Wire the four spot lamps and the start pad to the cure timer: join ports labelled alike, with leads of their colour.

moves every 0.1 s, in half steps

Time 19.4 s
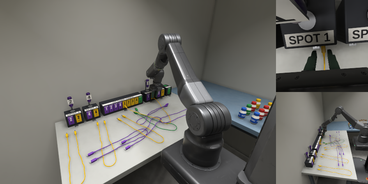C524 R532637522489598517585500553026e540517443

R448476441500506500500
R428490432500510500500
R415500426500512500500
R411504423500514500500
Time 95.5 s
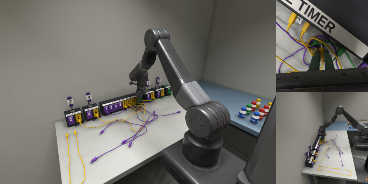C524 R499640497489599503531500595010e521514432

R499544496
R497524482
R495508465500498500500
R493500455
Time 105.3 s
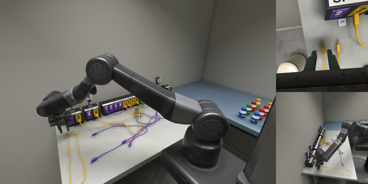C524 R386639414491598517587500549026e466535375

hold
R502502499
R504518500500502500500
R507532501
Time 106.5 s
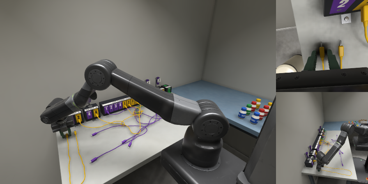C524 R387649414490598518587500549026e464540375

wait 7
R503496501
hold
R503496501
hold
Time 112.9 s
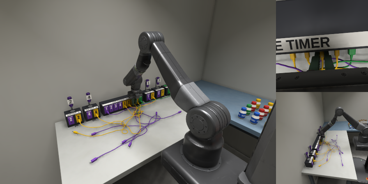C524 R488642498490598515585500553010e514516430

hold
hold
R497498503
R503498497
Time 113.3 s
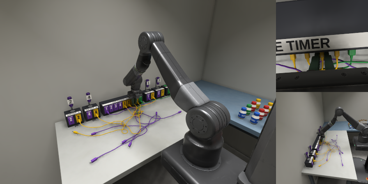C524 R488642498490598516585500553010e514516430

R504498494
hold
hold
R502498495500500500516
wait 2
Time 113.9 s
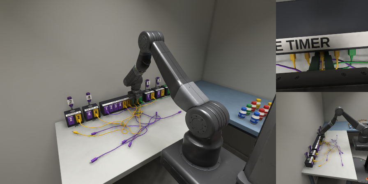C524 R488642498489598517585500553010e514515429

hold
hold
hold
R501488493
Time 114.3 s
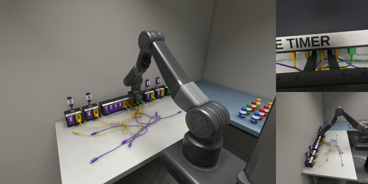C524 R488642497489598517585500553026e514515429

R499468481
R487460467
R466466451500496500500
R441478439500490500500
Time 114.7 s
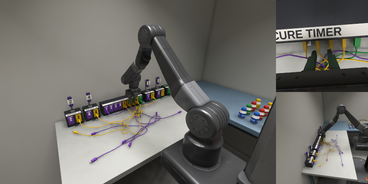C524 R483634489489598517583500555026e514509423

R421490432500488500500
R411500428500484500500
R408502427500482500500
R410500426500480500500
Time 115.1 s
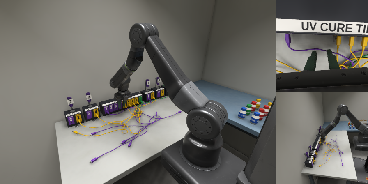C524 R463634473487598516576499565026e505508413

R411500428500478500500
R411500428498478501500
R411500428498478501500
R414500429500476500500
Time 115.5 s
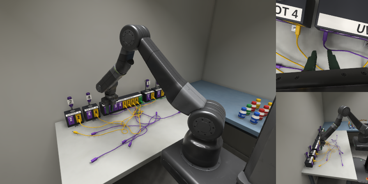C524 R443635457485598513564499577026e495509404

R414500429501476502500
R414500429499478503500
R411500428498478501500
R411502428500480500500
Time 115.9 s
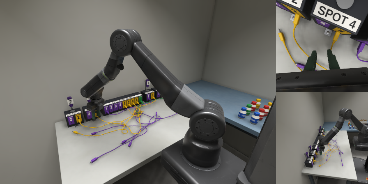C524 R422635441483598510549500587026e486513395

R411502428501480502500
R414506429499482503500
R414510431498484501500
R426512439500488500500
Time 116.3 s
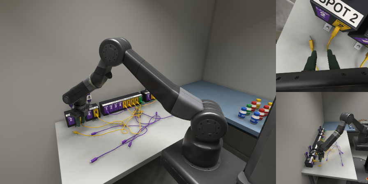C524 R403637426482598507538500593026e477521386

R445510455500492500500
R470506473
R490502491499498503500
R501498497
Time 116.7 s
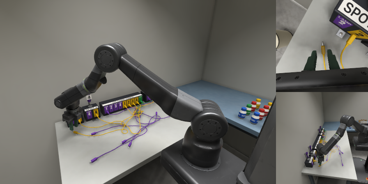C524 R397639421481598507535500594026e473525382

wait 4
R503498501
hold
hold
hold
R505516502
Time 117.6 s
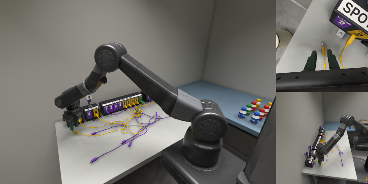C524 R397639421481598507535500594026e473525383

R508534503500502500500
R505536502
R503528501
R504522499
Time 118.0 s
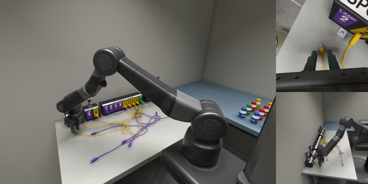C524 R397646422482598507536500593026e471529384

R502516499
hold
hold
R504498499500500500473
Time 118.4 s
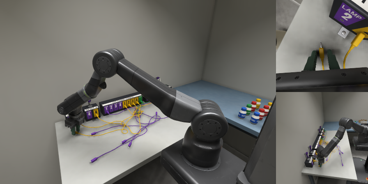C524 R397649422481598507536500593026e470531384

hold
R502498499
hold
hold
hold
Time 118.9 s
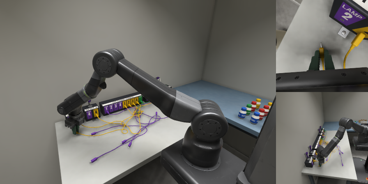C524 R397649422482598507536500593011e470531384

hold
hold
R513486484
R525470464
R536454445500502500500
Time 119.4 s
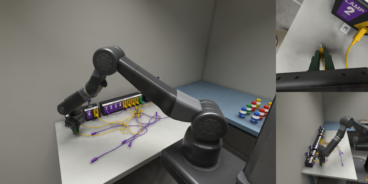C524 R400646418481598507536500593010e472527381

R546448437500506500500
R553446444500506500500
R560450461500504500500
R565456480500504500500
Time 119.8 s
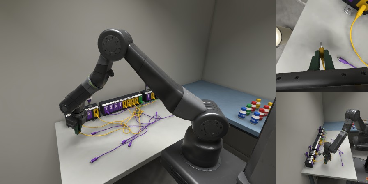C524 R411635406481598508539500592010e481512374

R568460499500506500500
R576464519499506498500
R583466536499506498500
R589468546500508500500
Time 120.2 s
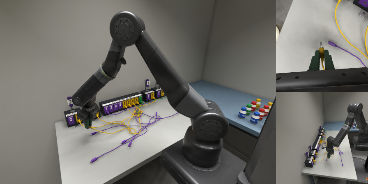C524 R427627410482598508543500590010e492501375

R596468552500510500500
R600468557500510500500
R599472560502510499500
R595476561501512497500
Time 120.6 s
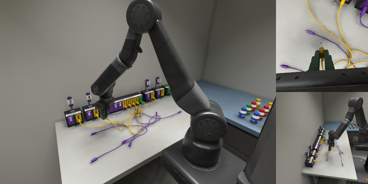C524 R448621422482598510550500587010e506492381

R594480564499512498500
R596484567500510500500
R596488569502510499500
R593490571502512499500
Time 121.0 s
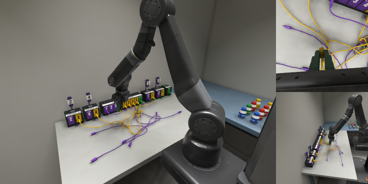C524 R469617437483598511557500582010e517487387

R591494571499512498500
R590496574499512498500
R588498575502512499500
R588500575502512499500
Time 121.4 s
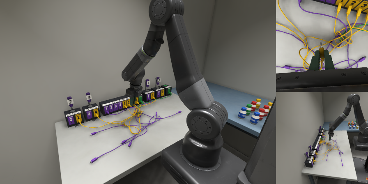C524 R487616452485598512563501577010e526486396

R588502575502512499500
R587502577502512499500
R585504578500512500500
R583506579500512500500
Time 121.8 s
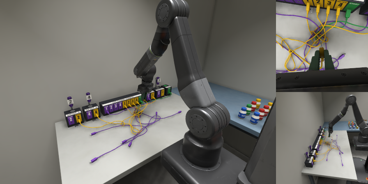C524 R508617471486598514571501570010e533488406

R584506581502512499500
R581508580501512497500
R579508580499510498500
R578510583500510500500
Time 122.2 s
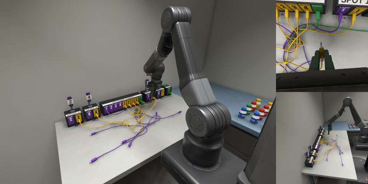C524 R526619489487598514577501564010e540494418

R579512585502510499500
R577514586502508499500
R575514584502508499500
R575514584502508499500
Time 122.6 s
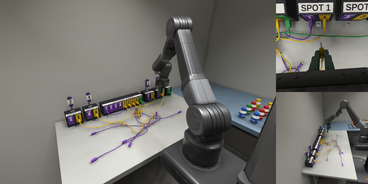C524 R544623509488598515581500559010e548502431

R572516583502508499500
R563524576500508500500
R551534568500506500500
R538550558502504499500
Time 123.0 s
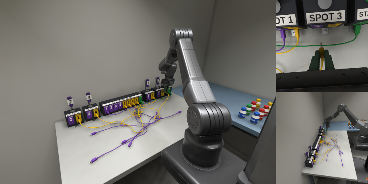C524 R557627525489598516584501555010e555515443

R526560548502504499500
R513556533
R504544520
R501522508
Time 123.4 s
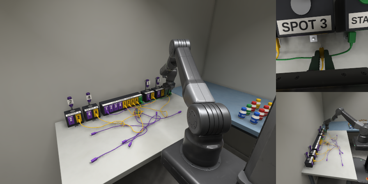C524 R562641535489598516585500553010e557527452

hold
hold
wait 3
R499498496
R496498495
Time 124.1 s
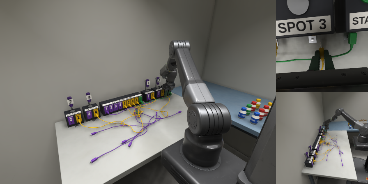C524 R562642535490598516585500553010e557528452

hold
hold
hold
R494498507
R488498518
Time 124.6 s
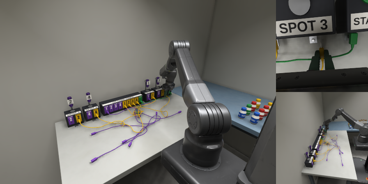C524 R561642536489598516585500553010e556528452

R485498521
R486498519
R487496516
R486498519
